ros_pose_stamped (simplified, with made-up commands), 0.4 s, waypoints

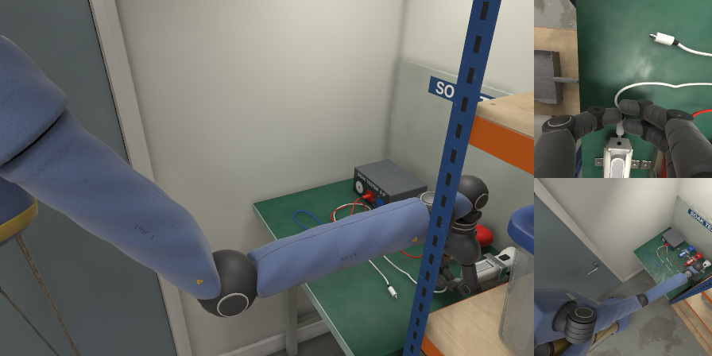R 721 -752 32, 4 -2 -100, 56 83 0, 0, tips 0 -13 159, 15 3 161, -15 11 160. Base. Camera -77 -792 748, 71 49 -50, 54 -84 -5
pose: {position: {x: 0.7213, y: -0.7524, z: 0.0316}, orientation: {x: 0.295, y: 0.955, z: -0.005, w: 0.021}}
gripper: {position: 0.0000}
thumb: {thumb_x: 0.0000, thumb_y: -0.0128, thumb_z: 0.1595}
index: {index_x: 0.0152, index_y: 0.0031, index_z: 0.1606}
middle: {middle_x: -0.0152, middle_y: 0.0107, middle_z: 0.1602}
base: {forward: 0.0000, left: 0.0000, turn_left: 0.000}

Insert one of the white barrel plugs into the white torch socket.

pose: {position: {x: 0.7292, y: -0.7585, z: 0.0332}, orientation: {x: 0.283, y: 0.959, z: -0.009, w: 0.019}}
thumb: {thumb_x: 0.0000, thumb_y: -0.0024, thumb_z: 0.1531}
index: {index_x: 0.0152, index_y: -0.0050, index_z: 0.1553}
middle: {middle_x: -0.0152, middle_y: 0.0016, middle_z: 0.1559}
base: {forward: 0.0000, left: 0.0000, turn_left: 0.001}
